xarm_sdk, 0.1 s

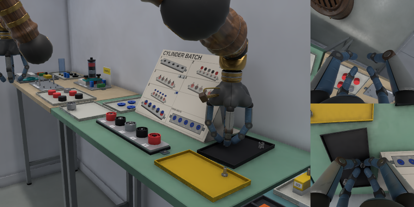R 706 -274 32, 0 0 -100, 75 66 0, 23, tips 0 -21 179, 21 0 179, 0 21 179, -21 0 179. L 286 659 124, 0 0 -100, -96 26 0, 47, tips 0 33 179, 33 0 179, 0 -34 179, -34 0 179. Base. Camera 11 -828 371, 58 77 -26, 80 -60 1
right.set_servo_cartesian([705.9, -273.5, 31.7, -179.8, 0.2, 131.6])
right.set_gripper_position(100)
right.move_thumb(0.0, -21.4, 178.8)
right.move_index(21.3, -0.1, 179.1)
right.move_middle(0.3, 21.3, 178.6)
right.move_ring(-21.5, -0.1, 179.1)
left.set_servo_cartesian([285.5, 658.9, 123.9, 179.9, -0.2, -105.3])
left.set_gripper_position(206)
left.move_thumb(0.0, 33.3, 178.5)
left.move_index(33.2, -0.1, 178.7)
left.move_middle(0.2, -33.6, 178.9)
left.move_ring(-33.6, 0.5, 178.9)
base.move(0.0, 0.0, 0.0)

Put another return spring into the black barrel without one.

right.set_servo_cartesian([705.6, -273.5, 27.8, -179.9, 0.2, 131.6])
right.move_thumb(0.0, -20.6, 179.0)
right.move_index(20.5, -0.1, 179.4)
right.move_middle(0.3, 20.8, 178.8)
right.move_ring(-21.3, -0.1, 179.1)
left.set_servo_cartesian([285.6, 658.9, 123.8, 179.9, -0.2, -105.3])
left.move_thumb(0.0, 32.8, 178.5)
left.move_index(32.9, -0.1, 178.6)
left.move_middle(0.2, -33.1, 178.9)
left.move_ring(-33.7, 0.4, 178.9)
base.move(0.0, -0.1, 0.0)
